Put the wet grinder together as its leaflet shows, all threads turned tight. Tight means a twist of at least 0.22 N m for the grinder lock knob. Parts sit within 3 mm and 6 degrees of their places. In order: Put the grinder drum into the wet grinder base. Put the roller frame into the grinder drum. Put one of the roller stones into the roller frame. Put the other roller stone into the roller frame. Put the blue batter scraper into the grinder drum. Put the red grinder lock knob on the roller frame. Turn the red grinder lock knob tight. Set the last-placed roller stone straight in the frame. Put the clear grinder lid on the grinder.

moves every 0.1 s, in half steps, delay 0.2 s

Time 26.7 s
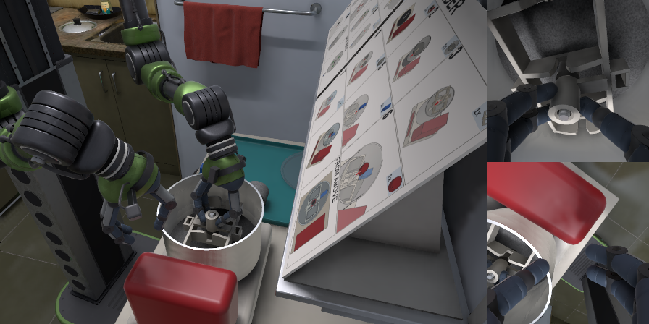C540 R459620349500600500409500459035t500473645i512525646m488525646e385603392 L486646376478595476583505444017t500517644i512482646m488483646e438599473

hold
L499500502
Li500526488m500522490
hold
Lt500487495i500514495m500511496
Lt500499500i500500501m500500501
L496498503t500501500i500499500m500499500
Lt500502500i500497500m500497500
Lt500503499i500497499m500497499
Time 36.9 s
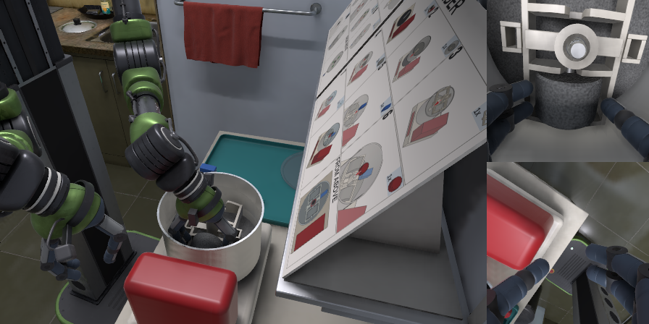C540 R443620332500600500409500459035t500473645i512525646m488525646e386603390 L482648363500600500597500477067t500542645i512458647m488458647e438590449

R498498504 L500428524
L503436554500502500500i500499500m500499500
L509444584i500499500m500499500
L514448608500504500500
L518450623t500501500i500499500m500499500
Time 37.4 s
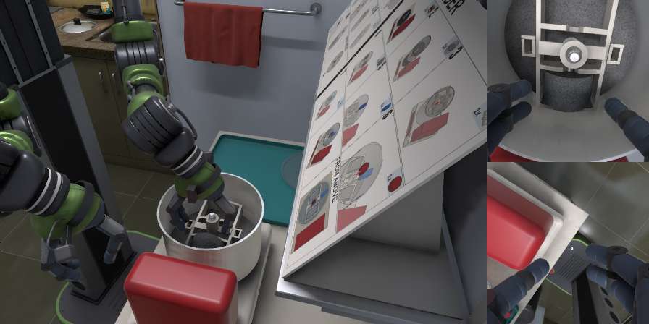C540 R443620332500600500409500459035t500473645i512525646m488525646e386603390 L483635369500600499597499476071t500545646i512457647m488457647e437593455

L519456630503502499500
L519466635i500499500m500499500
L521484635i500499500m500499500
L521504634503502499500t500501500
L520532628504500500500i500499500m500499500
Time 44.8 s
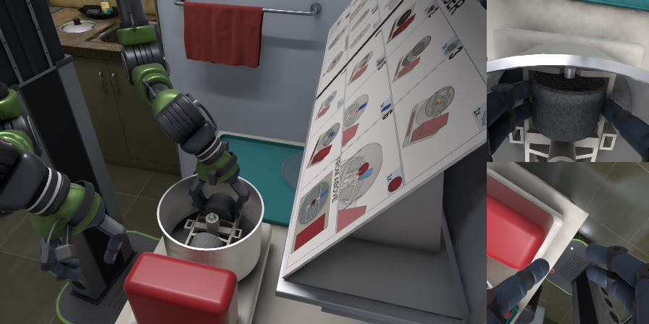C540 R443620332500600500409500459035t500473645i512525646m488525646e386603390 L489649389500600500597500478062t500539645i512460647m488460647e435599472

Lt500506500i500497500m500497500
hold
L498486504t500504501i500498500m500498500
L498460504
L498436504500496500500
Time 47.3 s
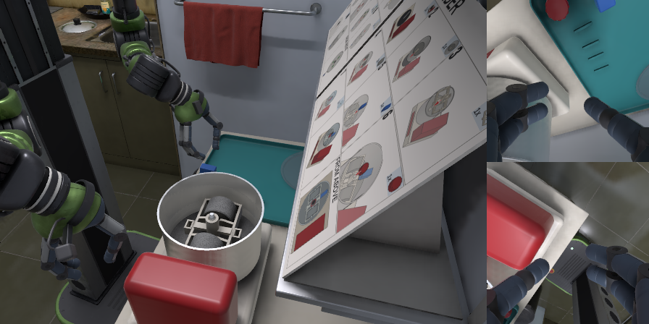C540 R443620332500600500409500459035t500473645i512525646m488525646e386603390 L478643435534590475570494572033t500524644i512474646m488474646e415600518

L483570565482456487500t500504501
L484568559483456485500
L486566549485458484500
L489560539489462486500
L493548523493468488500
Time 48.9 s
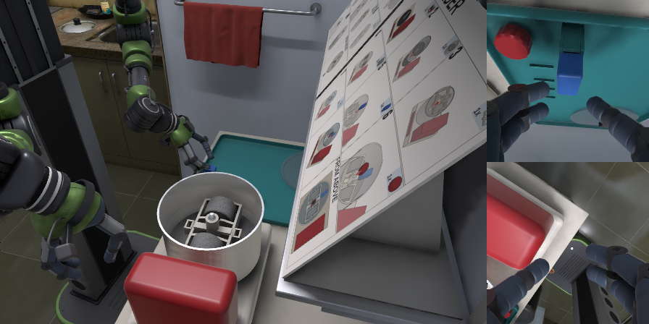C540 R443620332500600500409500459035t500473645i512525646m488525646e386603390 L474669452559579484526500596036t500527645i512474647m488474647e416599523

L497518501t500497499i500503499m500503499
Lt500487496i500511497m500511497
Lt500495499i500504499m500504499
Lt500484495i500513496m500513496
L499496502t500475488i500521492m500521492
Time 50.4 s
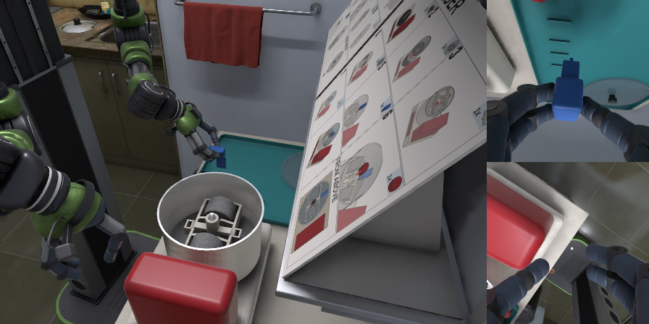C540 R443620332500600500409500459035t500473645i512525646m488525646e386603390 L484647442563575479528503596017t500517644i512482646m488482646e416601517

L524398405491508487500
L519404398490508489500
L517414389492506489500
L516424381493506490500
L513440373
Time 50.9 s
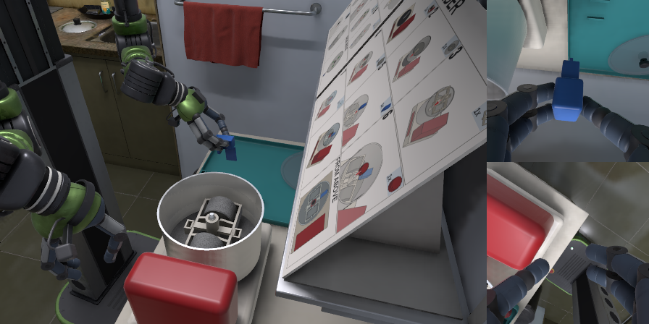C540 R443620332500600500409500459035t500473645i512525646m488525646e386603390 L490626423567568471534507594017t500517644i512482646m488482646e422603501

L515456368
L517480364502498501500
L521504364505496504500
L526534373509492509500
L530560384512488512500t500474487i500525489
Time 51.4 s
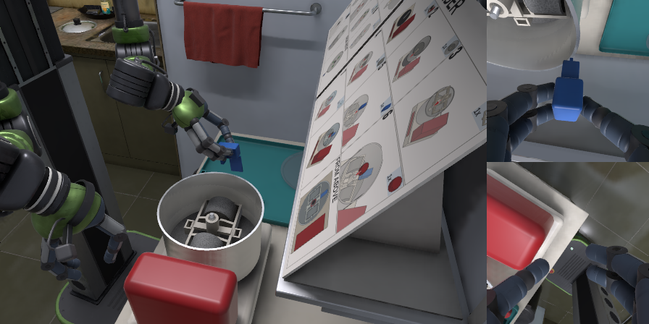C540 R443620332500600500409500459035t500473645i512525646m488525646e386603390 L494617396569565469535507593017t500517644i512482646m488482646e429601475

L531582404514486513500
L533594425514484513500
L525588452510486511500
L516572475507488508500
L506546492
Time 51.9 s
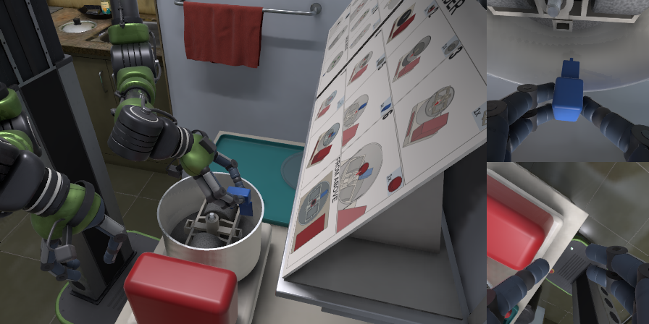C540 R443620331500600500409500459035t500473645i512525646m488525646e386603390 L500631375566573482526500597017t500517644i512482646m488482646e436590449

hold
L498508504499500502500
L499500502
hold
L499498502
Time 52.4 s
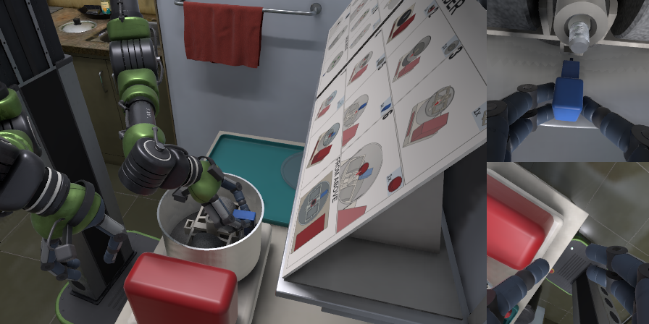C540 R443620332500600500409500459035t500473645i512525646m488525646e386603390 L502639372565575486522499598017t500517644i512482646m488482646e438587445

L499504502497500501500
L500516504494502504500
L502526505493504506500
L502532505
L500534504
L498534504
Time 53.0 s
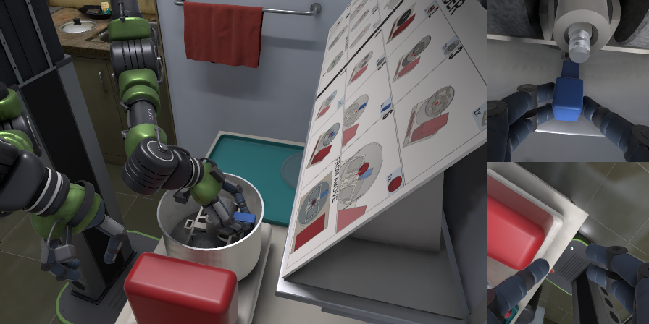C540 R443620332500600500409500459035t500473645i512525646m488525646e386603390 L502642372563576483523502597017t500517644i512482646m488482646e438588447

L498528504
Lt500475488i500525488m500525488
hold
hold
L498500504
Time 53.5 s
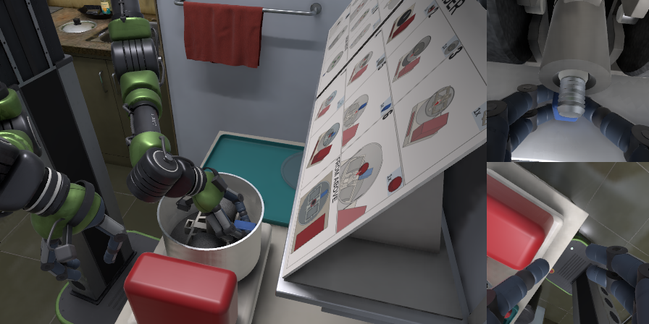C540 R443620332500600500409500459035t500473645i512525646m488525646e386603390 L502648372563576483524503597017t500517644i512483646m488483646e438588446

hold
Lt500480492i500519492m500519492
L499496502t500493498i500507498m500507498
Lt500501500i500499500m500499500
Lt500502500i500498500m500498500
Lt500502500i500497500m500497500
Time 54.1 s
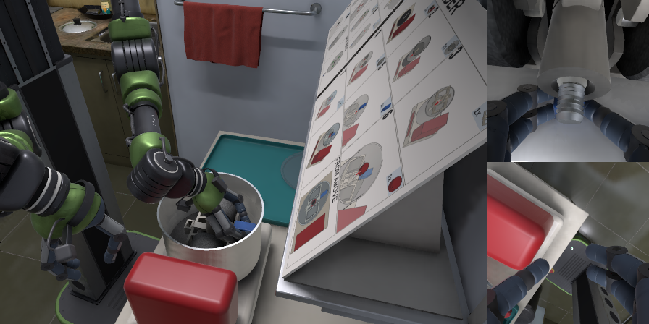C540 R443620332500600500409500459035t500473645i512525646m488525646e386603390 L502648373562576483524503597020t500519645i512482646m488482646e438588446

Lt500503500i500497500m500497500
Li500497500m500497500
Li500497500m500497500
L499494502t500504500i500496500m500496500
L499470502t500504500i500496500m500496500
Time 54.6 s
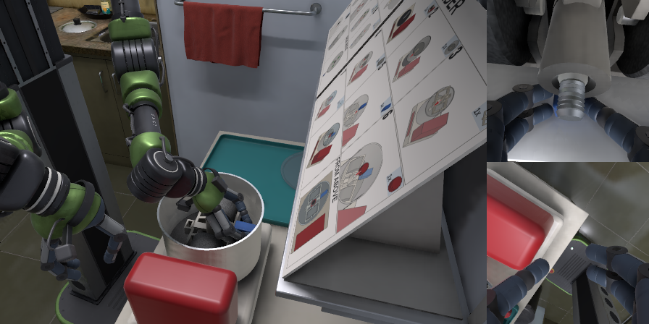C540 R443620332500600500409500459035t500473645i512525646m488525646e386603390 L502648373562576483524503597028t500523645i512478646m488478646e438588446

L497442505500502500500t500504500
L492420516498512504500t500503501i500498500m500498500
L484412534499522506500t500503501i500498500m500498500
L472414564500530509500
L459422593499532511500i500498500m500498500
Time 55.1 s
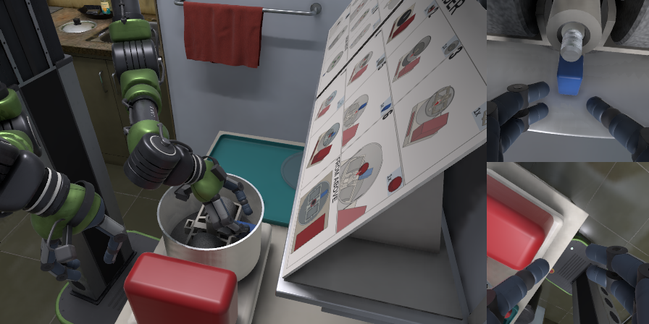C540 R443620331500600500409500459035t500473645i512525646m488525646e386603390 L501637374560577479529504596037t500528645i512473646m488473646e437591452

L450438616500532515500t500501500
L450456627502530519500t500501500
L449476633506530525500t500501500i500499500m500499500
L451496634511530527500t500502500i500499500m500499500
L451518629517528530500i500499500m500499500
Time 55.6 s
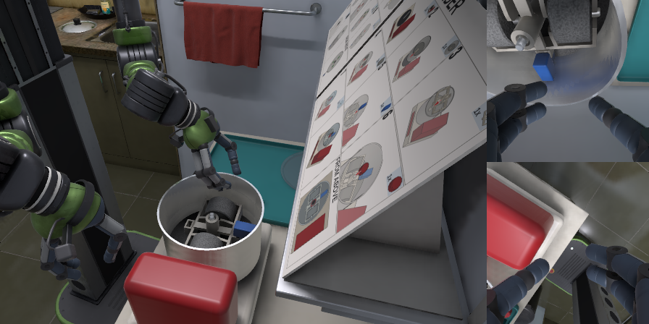C540 R442620332500600500409500459035t500473645i512525646m488525646e386603390 L492625395545584468548508587041t500530646i512472646m488472647e430601476

L453538624521528532500i500498500m500498500
L454560613525524532500
L455578601528522531500t500501500i500498500m500498500
L455596587529518527500
L456608575529514522500t500501500
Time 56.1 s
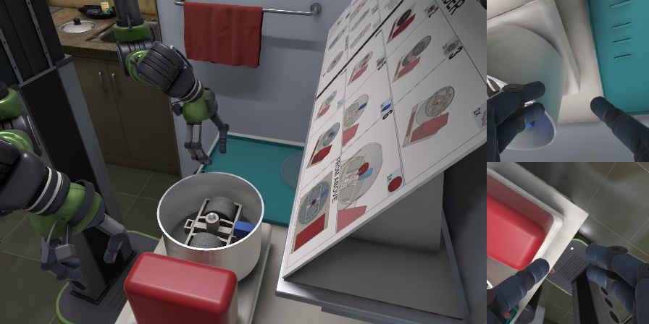C540 R443620332500600500409500459035t500473645i512525646m488525646e386603390 L482634419519595474562508578044t500531646i512470647m488470647e424603495

L457618564526510519500t500501500
L459622554525506516500
L463624542523504513500
L467622533521504512500
L476604524516502508500
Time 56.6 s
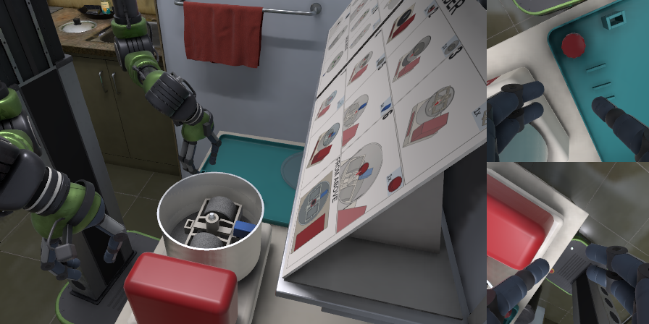C540 R443620332500600500409500459035t500473645i512525646m488525646e386603390 L473658432504600492567503574046t500532646i512469647m488469647e421603501

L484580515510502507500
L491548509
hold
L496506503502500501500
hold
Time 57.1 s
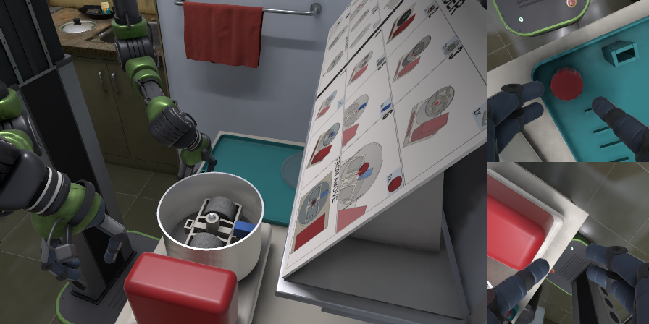C540 R443620332500600500409500459035t500473645i512525646m488525646e386603390 L470673435500600500568501573046t500532646i512469647m488469647e421603500

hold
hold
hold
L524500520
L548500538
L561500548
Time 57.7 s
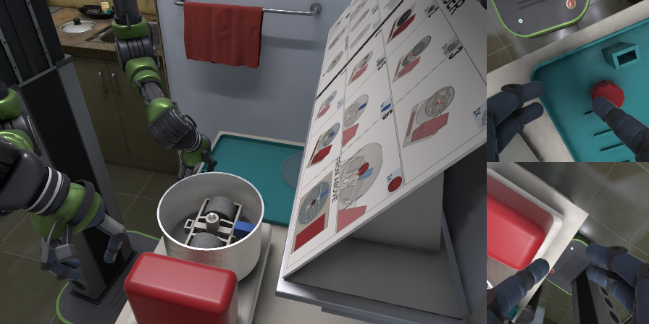C540 R443620332500600500409500459035t500473645i512525646m488525646e386603390 L470674436500600500568500573046t500532646i512469647m488469647e422603499

L558500547499500497500
L539500534
hold
hold
hold
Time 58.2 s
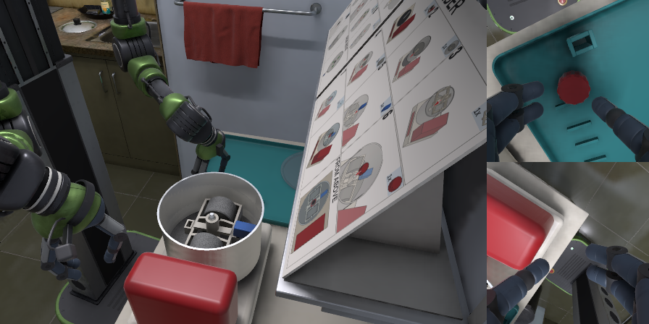C540 R443620332500600500409500459035t500473645i512525646m488525646e386603390 L480674443500600500568500573046t500532646i512469647m488469647e420603501

hold
L499520502
L497540501
L497550501
L497548501t500495500i500504500m500504500
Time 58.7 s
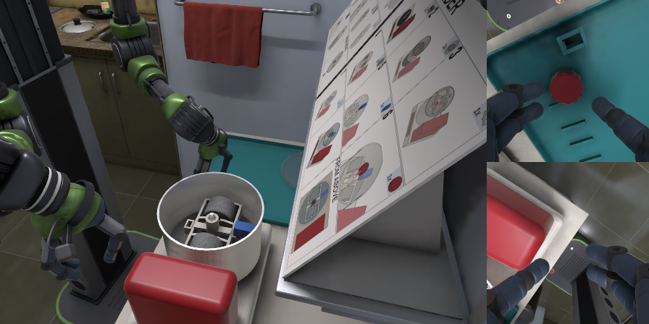C540 R443620332500600500409500459035t500473645i512525646m488525646e386603390 L481676444500600500568500573046t500532646i512469647m488469647e420603500

L499534502i500505500m500505500
L499518502500500500500t500495500i500505500m500505500
Lt500494500i500505500m500505500
L499502502i500505500m500505500
Lt500495498i500504499m500504499
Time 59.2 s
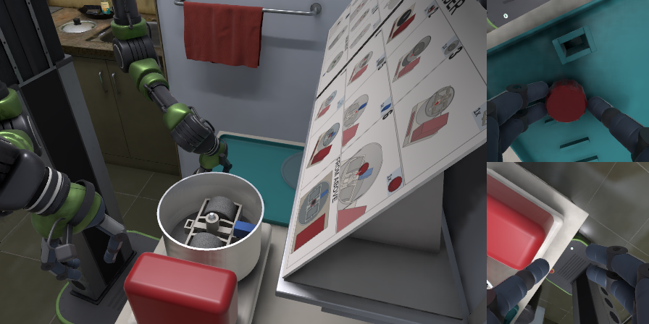C540 R443620332500600500409500459035t500473645i512525646m488525646e386603390 L481683444500600500568500573035t500526646i512474646m488474647e421603499

L499496502t500486495i500510497m500510497
L498472499t500479491i500516495m500516495
L499442493498500499500t500481493i500514496m500515496
L502414477495500497500i500515496
L505394456489502495500m500516495
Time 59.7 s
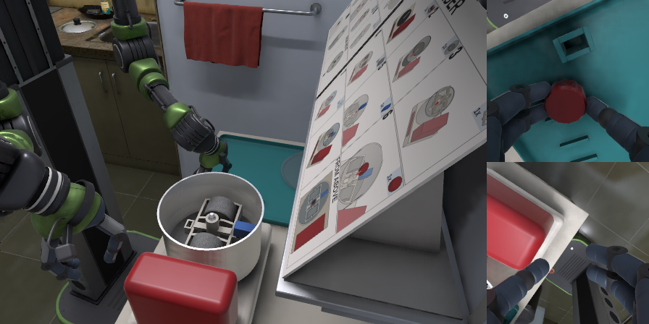C540 R443620332500600500409500459035t500473645i512525646m488525646e386603390 L481680443500600500568500573030t500523644i512476646m488476646e421603499

L507384442488504492500t500483494
L510378432486506491500m500515495
L512376431486508491500t500484495
L513374429486508491500
L515374430486508491500
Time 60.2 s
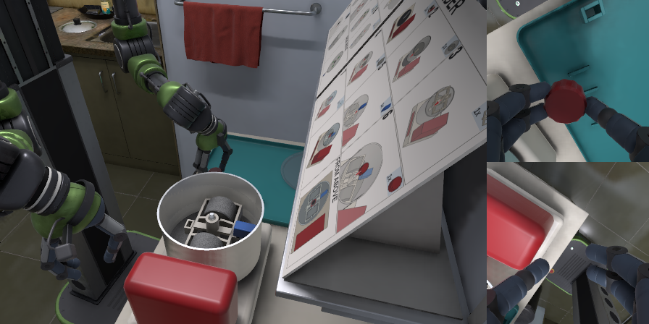C540 R443620332500600500409500459035t500473645i512525646m488525646e386603390 L483657432505600492570502571030t500523644i512476646m488476646e422603497

L516376428488506492500
L518380424490506493500
L517388417492506494500
L514408405497506496500
L510432394501506498500
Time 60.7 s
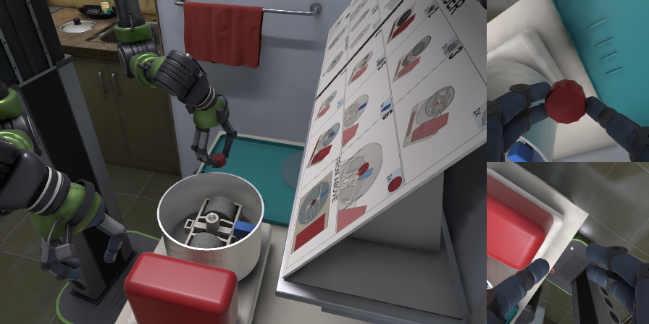C540 R443620332500600500409500459035t500473645i512525646m488525646e386603390 L487632416510598484574504568030t500523644i512476646m488476646e429603486

L503468380507504503500
L496500372512502508500
L490526370516500512500
L488538375520496514500t500485495i500513496m500514496
L486536397518494513500
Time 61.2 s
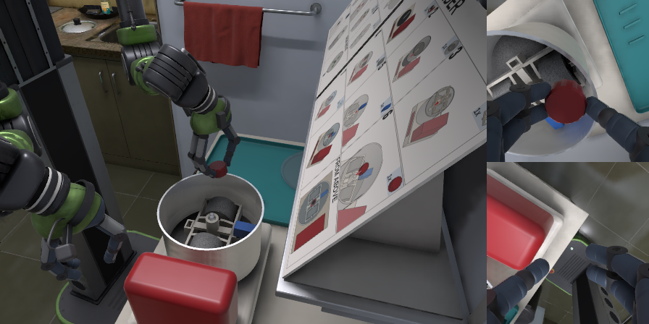C540 R443620332500600500409500459035t500473645i512525646m488525646e386603390 L488626392507599489575502566030t500523644i512476646m488476646e438596462

L487528423517494510500
L492516456510496507500
hold
hold
hold
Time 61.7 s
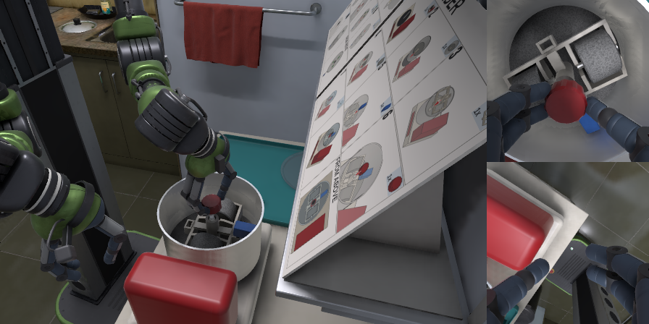C540 R443620331500600500409500459035t500473645i512525646m488525646e386603390 L486632376500600500573500568030t500523644i512476646m488476646e442586445

hold
hold
L499510502
L499520502
L498526504
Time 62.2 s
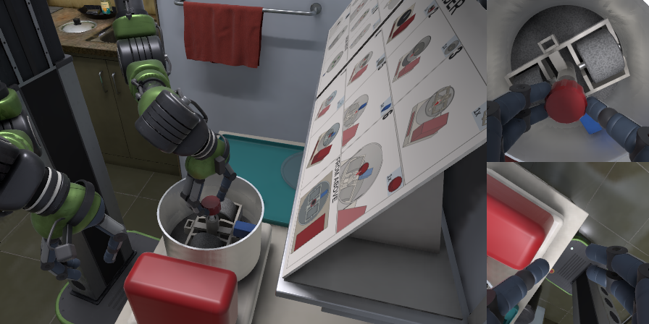C540 R443620332500600500409500459035t500473645i512525646m488525646e386603390 L486632376500600500573500568030t500523644i512476646m488476646e442586445

L498524504500508500500
L498518504500544500500
L498510504500588500500
L498504504500622500500
L498500504498640499500
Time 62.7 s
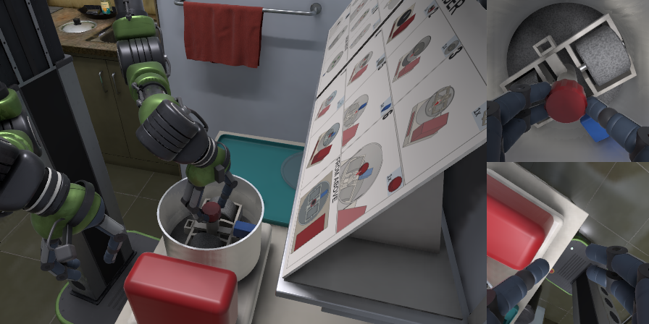C540 R443620332500600500409500459035t500473645i512525646m488525646e386603390 L486637376499600500585500553030t500524645i512476646m488476646e441588448

L498500504499644497500
L498500504499646497500t500487496i500510497m500510497
L497500505499646497500t500496499i500503499m500503499
L497500505499632497500t500501500i500499500m500499500
L500500504496556498500t500501500i500497500m500497500
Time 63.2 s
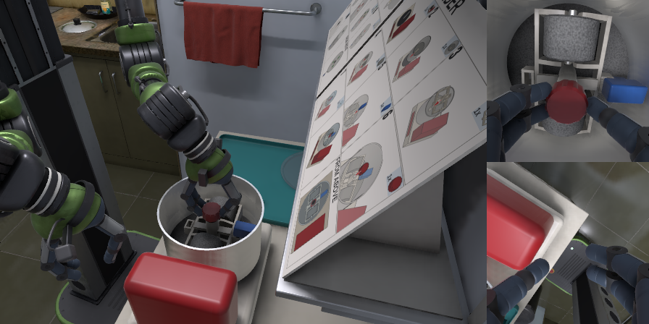C540 R443620332500600500409500459035t500473645i512525646m488525646e386603390 L486637376499600501591501458031t500525645i512477646m488477646e437596462

L500500504498468499500t500502500i500496500m500496500
L498500504498400499500t500503500i500495500m500496500
L497500501500368500500m500497500
L500498500499358497500t500502500
L503496499499354497500t500497501i500504501m500503501
